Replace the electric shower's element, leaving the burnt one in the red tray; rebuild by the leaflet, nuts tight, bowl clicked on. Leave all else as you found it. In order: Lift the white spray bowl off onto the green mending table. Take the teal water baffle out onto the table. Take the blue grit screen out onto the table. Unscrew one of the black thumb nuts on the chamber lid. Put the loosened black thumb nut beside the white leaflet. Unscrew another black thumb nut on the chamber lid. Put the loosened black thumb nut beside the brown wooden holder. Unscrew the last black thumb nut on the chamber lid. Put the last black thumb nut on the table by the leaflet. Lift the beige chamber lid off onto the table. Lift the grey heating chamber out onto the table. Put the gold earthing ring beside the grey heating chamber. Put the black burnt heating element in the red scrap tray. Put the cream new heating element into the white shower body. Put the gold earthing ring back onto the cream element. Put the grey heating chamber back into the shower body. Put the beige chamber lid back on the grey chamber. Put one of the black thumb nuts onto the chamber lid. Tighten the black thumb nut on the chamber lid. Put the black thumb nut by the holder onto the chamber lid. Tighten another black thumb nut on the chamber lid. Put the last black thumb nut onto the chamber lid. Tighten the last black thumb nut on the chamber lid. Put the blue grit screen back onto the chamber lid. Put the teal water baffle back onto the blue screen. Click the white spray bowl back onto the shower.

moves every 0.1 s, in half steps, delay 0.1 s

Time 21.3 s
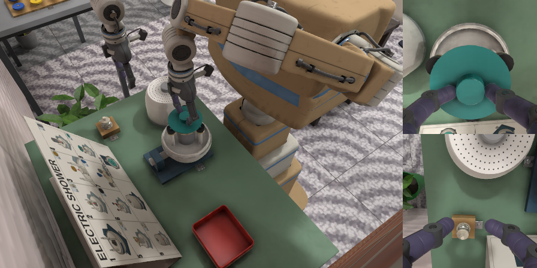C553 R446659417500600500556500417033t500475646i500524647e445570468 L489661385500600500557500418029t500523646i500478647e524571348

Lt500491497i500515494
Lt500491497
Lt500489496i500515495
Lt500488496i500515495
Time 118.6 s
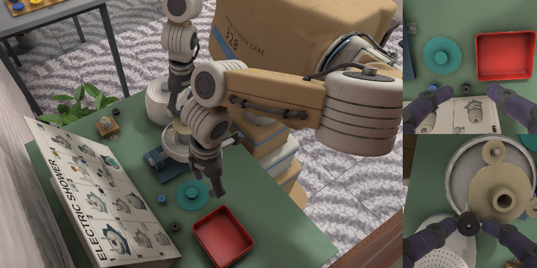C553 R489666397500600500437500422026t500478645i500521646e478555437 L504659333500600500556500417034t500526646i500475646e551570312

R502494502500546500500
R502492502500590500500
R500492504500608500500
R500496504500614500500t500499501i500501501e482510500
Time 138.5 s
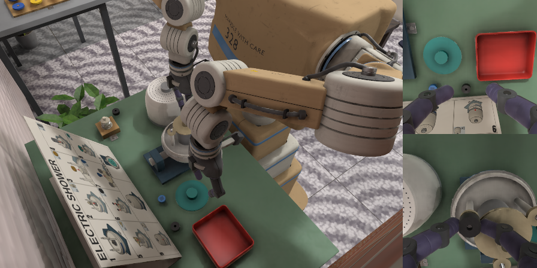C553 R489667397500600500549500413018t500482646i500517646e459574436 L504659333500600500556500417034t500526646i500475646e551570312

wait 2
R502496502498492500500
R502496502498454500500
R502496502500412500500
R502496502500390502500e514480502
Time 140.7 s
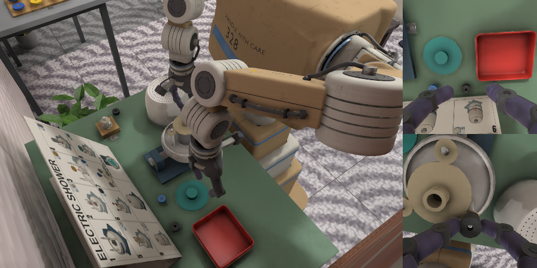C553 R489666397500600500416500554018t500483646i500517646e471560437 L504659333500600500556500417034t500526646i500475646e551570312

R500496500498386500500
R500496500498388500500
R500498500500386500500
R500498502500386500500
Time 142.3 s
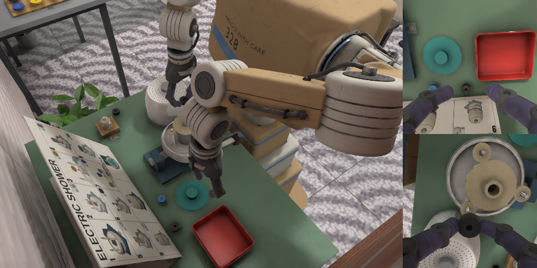C553 R488655396500600500422500438018t500482646i500516646e478550444 L504659333500600500556500417034t500526646i500475646e551570312

R467490494500602500500
R463496491500608500500e476516499
R463500493500608500500
R462500495500606500500
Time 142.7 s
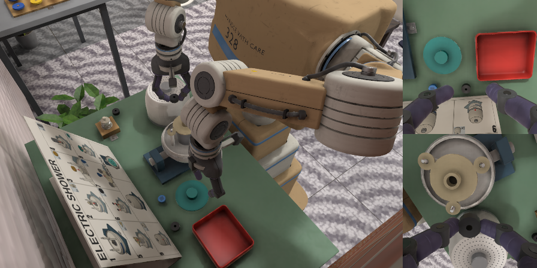C553 R481654395500600500400500500018t500482646i500516646e474552444 L504659333500600500556500417034t500526646i500475646e551570312

R463502493500606502500
R463504493500606502500
R463504493500606502500
R463506493500604502500
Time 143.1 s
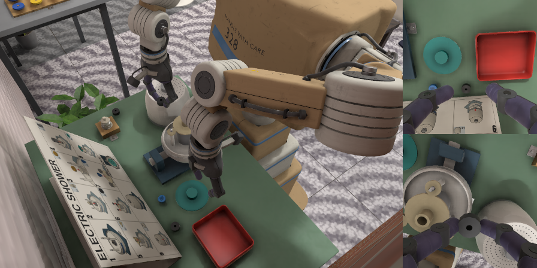C553 R473654393500600500430500571018t500482646i500516646e467557444 L504659333500600500556500417034t500526646i500475646e551570312

R463508493500606500500
R465510494500606500500e479528491
R467512494500604502500e483526490
R467514494500606502500
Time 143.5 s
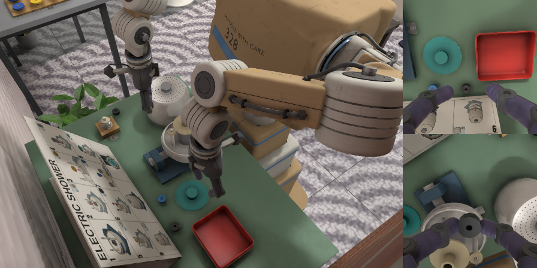C553 R465656391501600500500500600018t500482646i500516646e462563443 L504659333500600500556500417034t500526646i500475646e551570312

R467516494500606502500
R468518494500606502500
R468520494500606502500
R470522494500606500500
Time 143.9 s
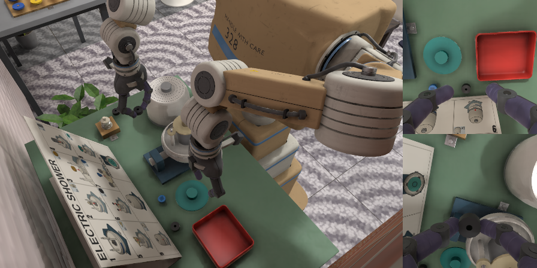C553 R457660389500600500572500570018t500482646i500516646e457570441 L504659333500600500556500417034t500526646i500475646e551570312

R474526495498606500500
R476528497500606502500e487538488
R476530497500606502500e489538489
R478530497500606502500e489542489
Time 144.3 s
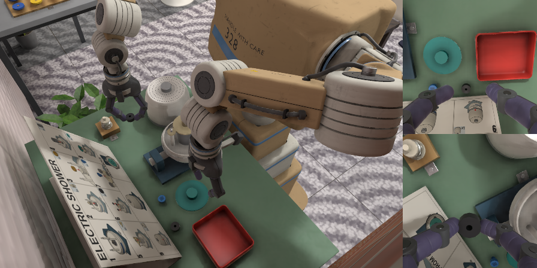C553 R451666387500600500600500498018t500482646i500516646e453578439 L504659333500600500556500417034t500526646i500475646e551570312

R482532498500606500500e491538491
R484538498498600500500e496534487
R484556498500572502500
R482576498500538502500
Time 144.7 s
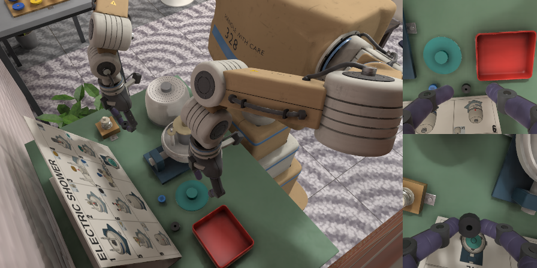C553 R447674386500600500570500428018t500482646i500516646e451586438 L504659333500600500556500417034t500526646i500475646e551570312

R486588498498516500500
R492584501498504500500
R498566502
R502546502
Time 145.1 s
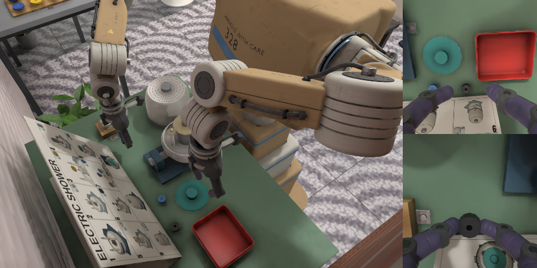C553 R443692386501600501556500417018t500482646i500516646e450599434 L504659333500600500556500417034t500526646i500475646e551570312

R502522502
hold
hold
hold
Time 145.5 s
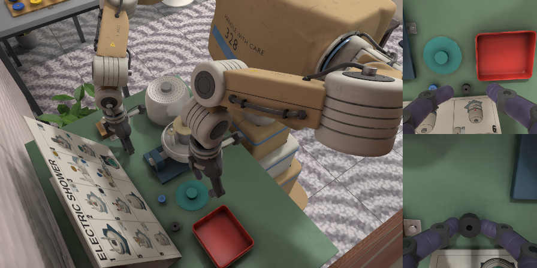C553 R443699385500600500556500417018t500482646i500516646e451604433 L504659333500600500556500417034t500526646i500475646e551570312

hold
R503502504
R503508504
R504512502
R502512502
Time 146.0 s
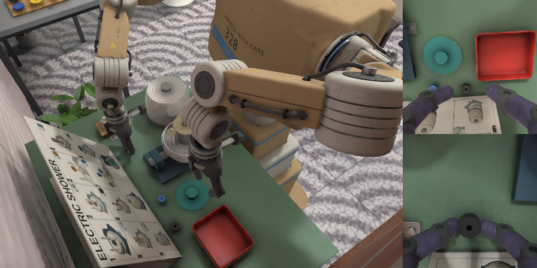C553 R444700386500600500556500417018t500482646i500516646e451604434 L504659333500600500556500417034t500526646i500475646e551570312

R502506502
hold
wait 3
Rt500507497i500492497
Rt500500501i500499500
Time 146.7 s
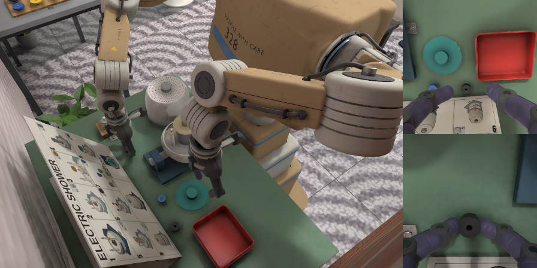C553 R444702385500600500556500417018t500482646i500516646e451606433 L504659333500600500556500417034t500526646i500475646e551570312

Rt500498500i500502500
Rt500496500i500503500
Rt500494500i500505500
Rt500495500i500505500
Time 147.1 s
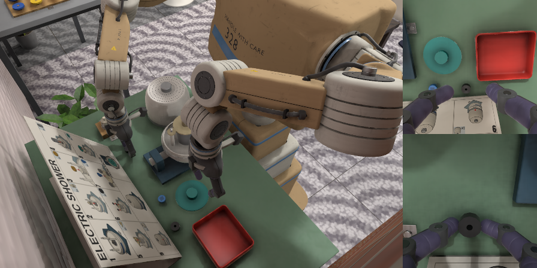C553 R444702385500600500556500417023t500480646i500519646e451606433 L504659333500600500556500417034t500526646i500475646e551570312

Rt500497500
hold
hold
hold
R501480504 L499490510
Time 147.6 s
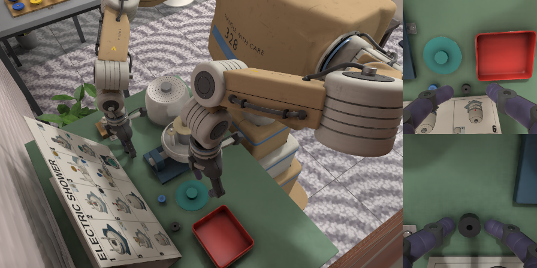C553 R444702385500600500556500417032t500475646i500524646e451606433 L504659333500600500556500417034t500526646i500475646e551570312

R501460504 L497482522
R501436504 L490484545
R503418508 L484492566
R502404514500500500500 L479494584
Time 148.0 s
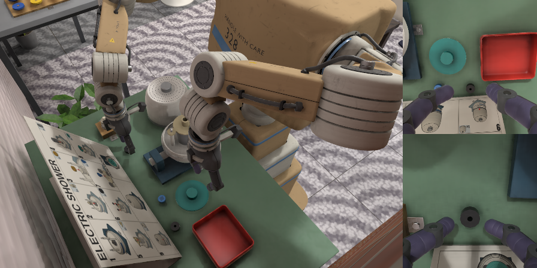C553 R444694385500600500556500417032t500475646i500524646e450601435 L503657337500600500556500417034t500526646i500475646e549569315

R501396524e497428528 L476496596
R505398539e497418540 L475496600500500500500
R507404553e496420552 L475498600
R507418571e492430567 L475498600
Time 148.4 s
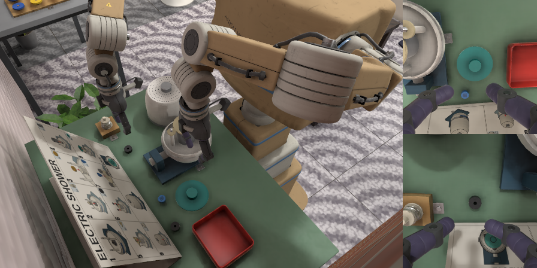C553 R444671391499600499556500417032t500475646i500524646e448581445 L497656359500600499556499417034t500526646i500475646e535568329

R509436586e486446581 L476498598
R509460590 L479498590
R509476588 L482498578
R507490569e491486559 L489502555
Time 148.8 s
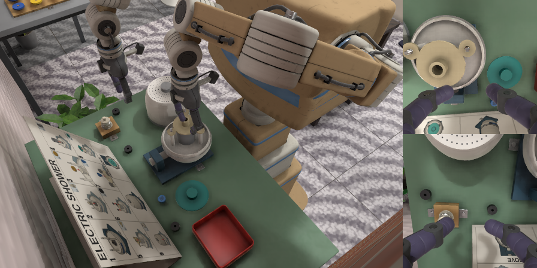C553 R445660407499600499556500417032t500475646i500524646e445573459 L492656377500600499556499417034t500526646i500475646e528569341

R506496547e499484538 L494502535
R505498523e502490516 L498502516
L501500504
hold
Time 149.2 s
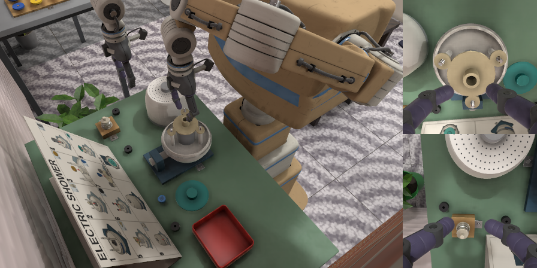C553 R446659418500600499556500417032t500475646i500524646e444570469 L489657386500600500556499417034t500526646i500475646e525570348

hold
hold
hold
R506496499 L504498497
hold
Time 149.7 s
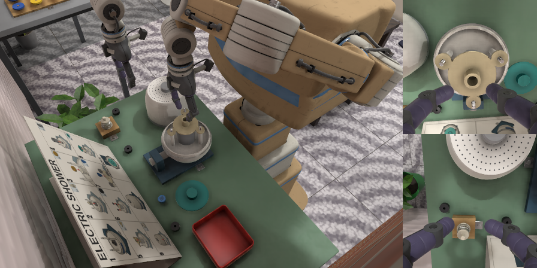C553 R446659418500600500556500417032t500475646i500524646e444570469 L489657386500600500556500417034t500526646i500475646e525570348

L504498497
hold
hold
hold
R504498499t500488500i500513501 L504512500
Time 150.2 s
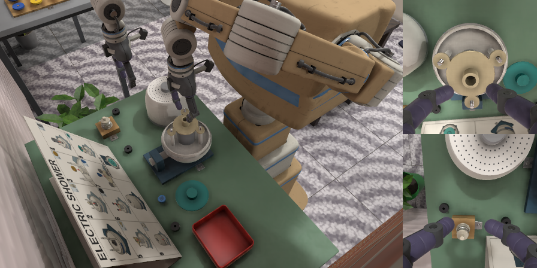C553 R446659418500600500556500417032t500475646i500524646e444570469 L489657385500600500556500417034t500526646i500475646e525570347

Rt500483500i500518501 L504530500
Rt500485500i500516500 L504536500
L504534499
L504520499e496508500
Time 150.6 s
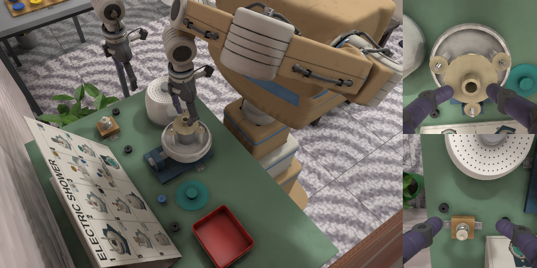C553 R446659418500600500556500417062t500460646i500539647e444570469 L490663386500600500556500417034t500526646i500475646e523573347

hold
hold
hold
Lt500495500i500505500
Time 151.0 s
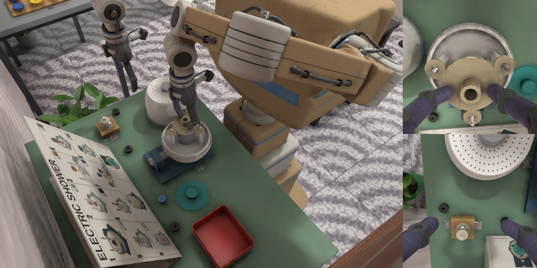C553 R446659418500600500556500417068t500458646i500542646e444570469 L490665385500600500556500417034t500526646i500475646e523574347

Lt500498500i500502500
Lt500492498i500513497
Lt500496500i500505500
hold
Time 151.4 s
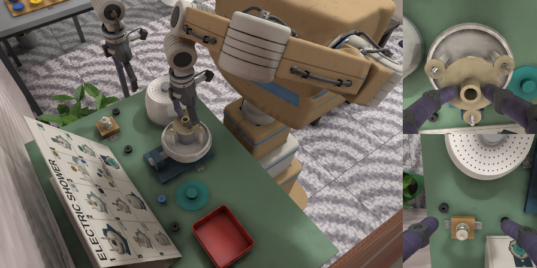C553 R446659418500600500556500417068t500458646i500542646e444570469 L490665385500600500556500417021t500520645i500482645e523574347

Lt500501500
Lt500492497i500513495
Lt500483493i500526488
Lt500479491i500529485
Li500527487
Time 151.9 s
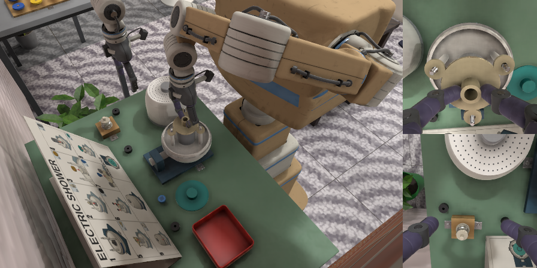C553 R446659418500600500556500417068t500458646i500542646e444570469 L490666385500600500556500417016t500518645i500485645e523574347

hold
L502498500t500486495i500520492
Lt500493498i500511496
L504496500i500512496
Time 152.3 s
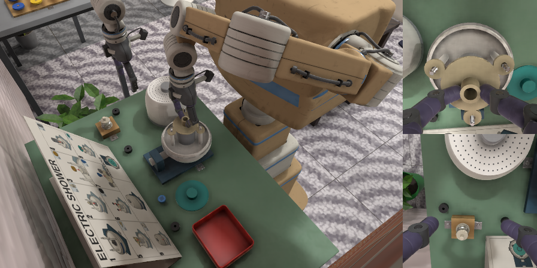C553 R446659418500600500556500417068t500458646i500542646e444570469 L490666385500600500556500417016t500517645i500485645e523574347

L504480499
L504460499
L506444497
L515440492
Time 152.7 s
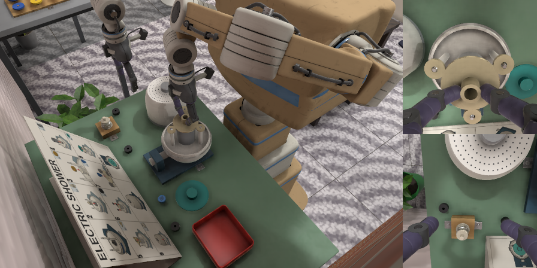C553 R446659418500600500556500417068t500458646i500542646e444570469 L490662385500600500556500417017t500518645i500484646e524572347

L544456471
L573482451t500490496i500513495
L588496439e546492419
L595504435t500488495i500517493e552496420
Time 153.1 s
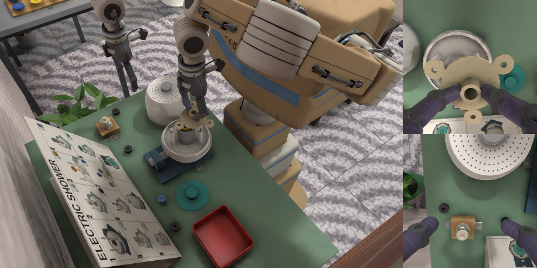C553 R446659418500600500556500417068t500458646i500542646e444570469 L498653380499600500556500417017t500518645i500484646e531567339

L590522439t500486494i500520491e546508425
L584542444t500484494i500523490
L566568456t500483493i500525488
L548588470t500481492i500528486
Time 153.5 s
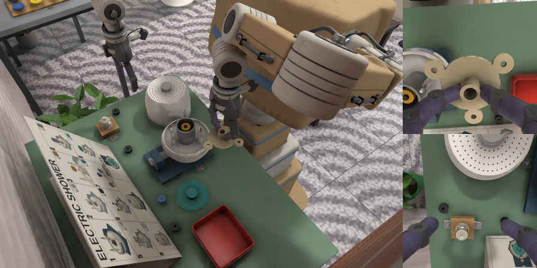C553 R447659417500600500556500417068t500458646i500542646e444570469 L516658367499600500556501417016t500517645i500484646e541568322

L530600484t500481491
L515602494
L506600499
L504594500e472578500
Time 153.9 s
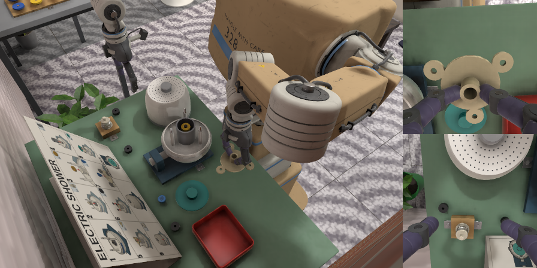C553 R446659417500600500556500417068t500458646i500542646e444570469 L523679362500600500556500417015t500516645i500485646e535584317

L502572502
L502548502
L502524502
hold
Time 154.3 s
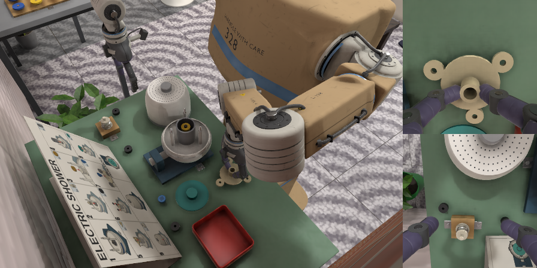C553 R447659417500600500556500417068t500458646i500542646e444570469 L523696362501600500556500417015t500516645i500485646e530598318

L502498500t500484493i500525488
Lt500490497i500516494
Lt500493498i500512496
Lt500493497
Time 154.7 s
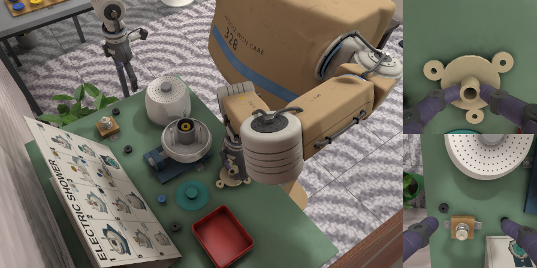C553 R447659417500600500556500417068t500458646i500542646e444570469 L523697362500600500556500417016t500517645i500485646e530599318

L500496502
hold
hold
hold
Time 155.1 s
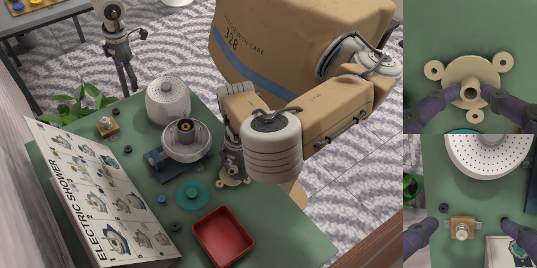C553 R447659417500600500556500417068t500458646i500542646e444570469 L523697362500600500556500417017t500518645i500484646e530599318

L502504500
L502510500
L502512502
L502512502
